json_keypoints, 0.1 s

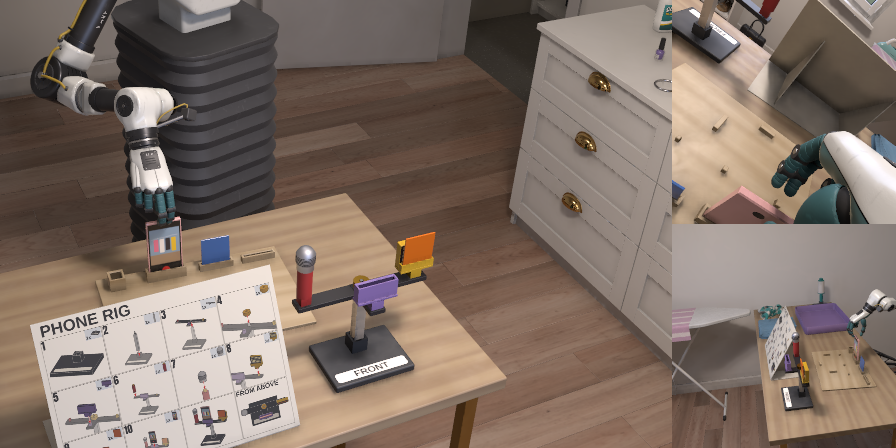R 404 -388 175, 0 1 -100, 94 -33 0, 30, tips 15 24 124, 24 69 125, 6 70 126, -10 40 66, -21 39 60. Base. Camera 1879 -1273 1373, -60 55 -58, 65 76 5
{"arm": {"points": [404.1, -388.8, 295.2, 380.4, -379.8, 175.3, 427.7, -396.3, 175.2], "thumb": [14.9, 24.1, 124.5], "index": [24.0, 68.9, 125.2], "middle": [6.1, 69.7, 125.6], "ring": [-9.6, 39.9, 65.7], "little": [-21.4, 39.1, 59.7]}, "base": [0.0, 0.0, 0.000]}

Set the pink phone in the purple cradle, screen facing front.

{"arm": {"points": [403.8, -388.3, 272.1, 380.3, -379.3, 152.0, 428.0, -396.0, 152.1], "middle": [6.1, 70.2, 125.6], "ring": [-9.8, 40.7, 65.1], "little": [-21.2, 39.2, 59.2]}}
